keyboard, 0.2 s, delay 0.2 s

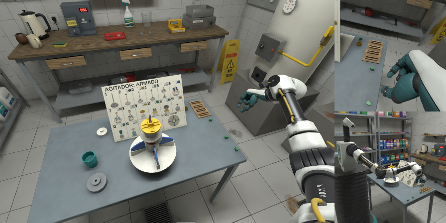R 366 530 578, -39 92 -7, -10 3 99, 11, tips 15 29 125, 15 65 126, 6 43 75, -10 40 66, -21 39 60. Base. Head -18 42. Camera 733, 1 70 72, 100 -1 0

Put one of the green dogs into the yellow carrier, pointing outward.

> d3 f43 s13 e2 j3
